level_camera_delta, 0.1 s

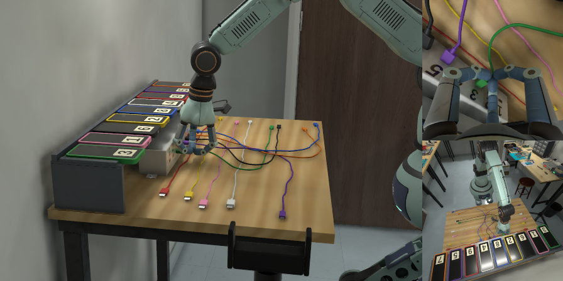R -44 448 1271, -13 99 6, 11 8 -99, 5, tips 0 -11 132, 10 5 132, -8 5 131. Base. Camera 474, 0 31 95, 100 -1 0

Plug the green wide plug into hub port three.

R502498500500500500513t500494501i504503501m493503501
